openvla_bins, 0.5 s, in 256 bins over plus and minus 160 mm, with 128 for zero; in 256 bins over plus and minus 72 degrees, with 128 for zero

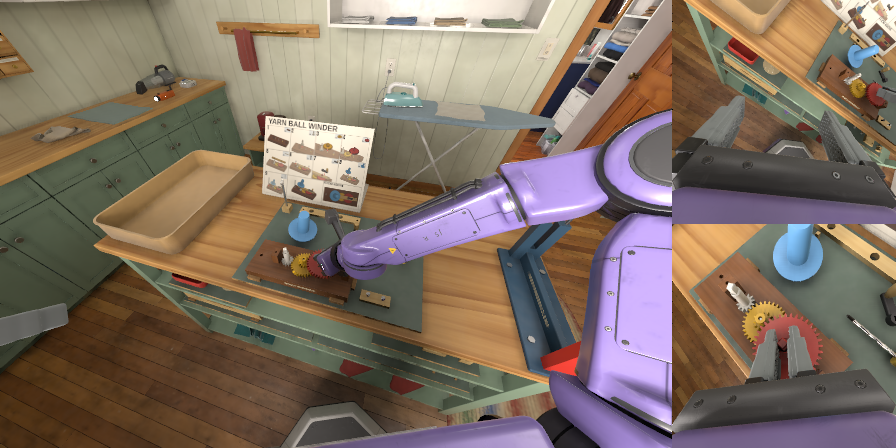R -34 86 590, -41 16 90, 77 -46 44, 15. L -427 134 302, 8 4 100, 98 -21 -7, 94. Base. Head -6 46. Camera 593, 0 -70 -72

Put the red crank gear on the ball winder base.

128 134 134 128 128 128 0 128 128 128 128 128 128 255 128 128 128 128 128
